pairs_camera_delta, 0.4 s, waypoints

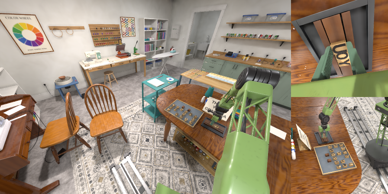R 714 289 1047, 0 81 59, 70 -42 57, 35. Base. Camera 878, 0 -81 -59

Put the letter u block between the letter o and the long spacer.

position x=+0 y=+5 z=+4 grip=-13 | base forward=+0 left=+0 turn_left=+0.0
